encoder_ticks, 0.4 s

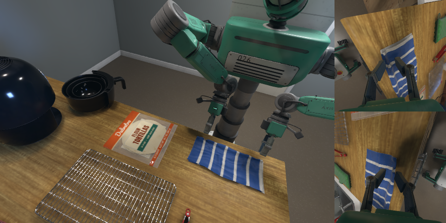R joints 114 13 49 136 -128 -71 47, 390 -117 55, 55 -3 -84, -83 5 -55, 25. L joints 100 27 61 138 -135 -81 28, 393 123 54, 55 -3 -84, 83 -5 55, 24. Torso joints 388. Base. Camera 930 -100 634, -67 -27 -69, -43 90 6
3350,2198,2610,3601,594,1245,2577,25,3184,2353,2745,3620,515,1130,2362,24,388,0,0,2048

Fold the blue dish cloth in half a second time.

3351,2188,2683,3581,740,1224,2660,32,3242,2427,2747,3557,627,1347,2071,31,386,0,0,2048
